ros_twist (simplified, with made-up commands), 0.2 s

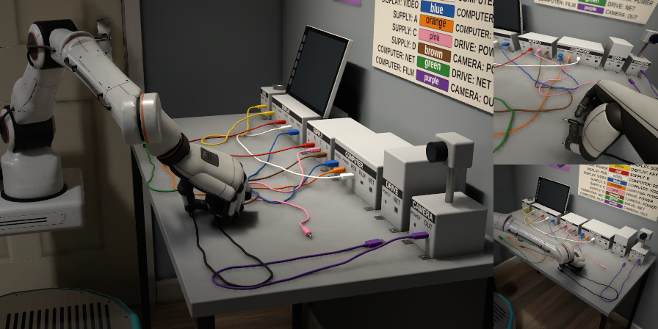R 441 -522 800, 4 41 -91, 99 -16 -3, 6, tips 26 47 154, 25 87 157, 9 62 105, -14 57 94, -30 55 85. Base. Camera 189 -1816 1327, 23 92 -31, 97 -24 -1

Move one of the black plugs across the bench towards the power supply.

twist: {linear: {x: 0.000, y: 0.000, z: 0.000}, angular: {x: 0.00, y: 0.00, z: 0.00}}
gripper: {position: 0.002}
thumb: {thumb_x: 0.001, thumb_y: 0.016, thumb_z: -0.002}
index: {index_x: 0.004, index_y: -0.018, index_z: 0.001}
middle: {middle_x: 0.000, middle_y: 0.000, middle_z: 0.000}
ring: {ring_x: 0.000, ring_y: 0.000, ring_z: 0.000}
little: {little_x: 0.000, little_y: 0.000, little_z: 0.000}
cmd_vel: {linear: {x: 0.000, y: 0.000}, angular: {z: 0.00}}
